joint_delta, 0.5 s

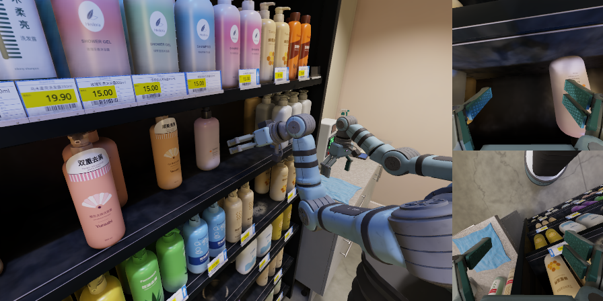R joints 68 0 45 0 -114 0, 552 -212 1126, 0 0 -100, 0 100 0, 120. L joints 53 -11 109 -31 -99 -1, 576 247 1327, 81 34 -47, -35 93 7, 120. Torso joints 502. Camera -61 560 1598, 86 -34 -39, -37 -93 -1

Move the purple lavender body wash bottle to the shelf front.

R500500500500501500500 L356618681568626566500
